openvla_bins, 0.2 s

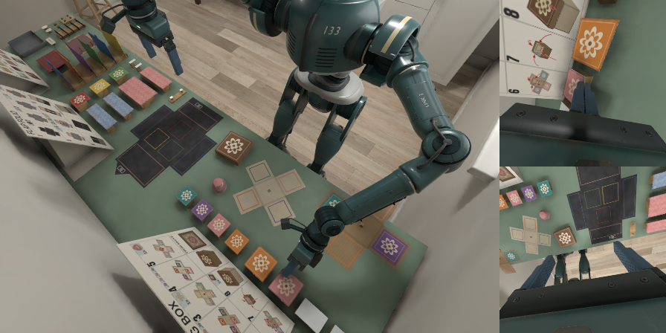R -233 -288 674, 8 49 87, -74 -55 38, 110. L 107 302 711, -45 79 42, 49 -18 86, 0. Base. Camera 1643, -8 -49 -87

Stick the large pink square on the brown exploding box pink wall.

128 128 128 128 128 128 255 129 127 125 138 115 134 0 128 128 128
